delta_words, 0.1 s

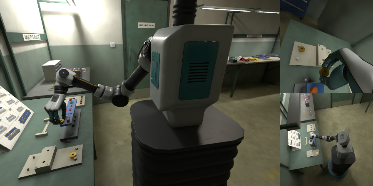R -410 406 623, 0 100 0, -17 0 -99, 20, tips 15 28 124, 24 63 125, 6 63 125, -10 41 57, -22 41 52. Base. Camera 555, 0 38 93, 100 0 0

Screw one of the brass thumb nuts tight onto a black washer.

R left 16 up 8 away 56 cw 11 close 15t502526491i498489496m499487494r500501499l501499500 B500500500
